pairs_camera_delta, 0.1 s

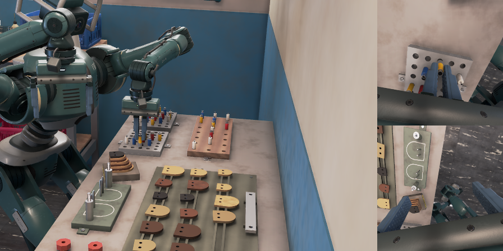R -299 -34 1234, -4 94 33, -96 5 -28, 110. L -151 32 1624, -5 94 34, -99 -8 8, 10. Base. Camera 640, 4 -94 -33

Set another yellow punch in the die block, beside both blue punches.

R: position x=+0 y=+0 z=+0 | L: position x=+1 y=+1 z=+0 grip=-3 | base forward=+0 left=+0 turn_left=+0.0
